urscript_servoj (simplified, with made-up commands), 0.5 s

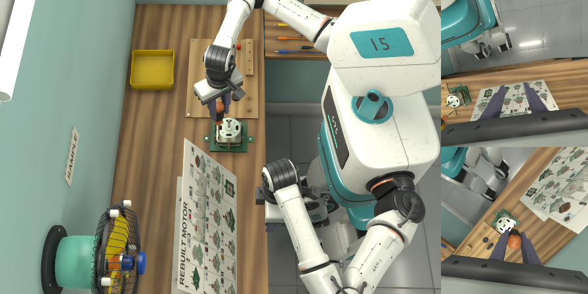R joints 102 45 -86 109 -78 99 -48, 419 -186 228, 0 0 -100, 92 39 0, 31. L joints 109 48 -79 121 -66 104 -111, 339 177 283, 0 0 -100, 16 99 0, 51. Torso joints 372. Base. Camera 526 628 1578, -6 -46 -89, -99 14 -1
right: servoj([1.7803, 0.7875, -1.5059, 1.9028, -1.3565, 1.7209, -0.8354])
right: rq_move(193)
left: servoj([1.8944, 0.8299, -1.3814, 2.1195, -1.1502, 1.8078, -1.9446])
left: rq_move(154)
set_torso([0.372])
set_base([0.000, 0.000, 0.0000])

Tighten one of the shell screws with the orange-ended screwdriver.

right: servoj([1.7282, 0.8014, -1.4499, 1.9172, -1.3811, 1.7516, -1.9392])
right: rq_move(211)
left: servoj([1.8958, 0.8293, -1.3807, 2.1180, -1.1488, 1.8091, -1.9448])
